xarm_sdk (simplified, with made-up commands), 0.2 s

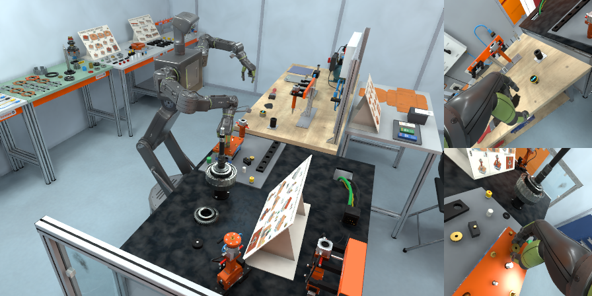R 435 -257 953, 0 0 -100, 15 -99 0, 16, tips 15 30 124, 25 60 125, 7 61 126, -10 42 56, -22 42 51. L 317 396 1067, 0 0 -100, -99 17 0, 34, tips 15 -13 124, 15 -80 125, 6 -43 74, -10 -40 66, -21 -39 60. Base. Camera 941 -1587 1834, -32 78 -54, 92 39 3
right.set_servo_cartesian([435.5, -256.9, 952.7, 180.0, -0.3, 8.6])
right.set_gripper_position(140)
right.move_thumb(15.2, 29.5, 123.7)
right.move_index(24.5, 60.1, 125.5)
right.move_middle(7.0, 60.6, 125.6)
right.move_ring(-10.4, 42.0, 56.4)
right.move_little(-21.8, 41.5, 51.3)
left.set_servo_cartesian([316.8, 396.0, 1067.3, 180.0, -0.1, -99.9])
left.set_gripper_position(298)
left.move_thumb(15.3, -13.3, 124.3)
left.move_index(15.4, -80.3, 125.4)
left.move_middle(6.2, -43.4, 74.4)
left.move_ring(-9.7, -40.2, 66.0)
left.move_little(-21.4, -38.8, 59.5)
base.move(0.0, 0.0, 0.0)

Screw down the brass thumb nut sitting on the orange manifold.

right.set_servo_cartesian([435.3, -253.6, 953.9, 179.5, -0.1, -15.1])
right.set_gripper_position(7)
right.move_thumb(17.7, 41.0, 120.2)
right.move_index(22.7, 51.6, 122.3)
right.move_middle(6.0, 52.1, 122.1)
right.move_ring(-10.6, 42.3, 56.1)
right.move_little(-21.1, 40.6, 52.1)
left.set_servo_cartesian([316.8, 397.0, 1066.8, 180.0, -0.2, -99.9])
left.set_gripper_position(299)
left.move_thumb(15.8, -13.5, 124.3)
left.move_index(16.0, -79.8, 124.8)
left.move_middle(6.2, -43.6, 74.8)
left.move_ring(-9.7, -40.3, 66.3)
left.move_little(-21.2, -38.9, 59.4)
base.move(0.1, 0.0, 0.0)
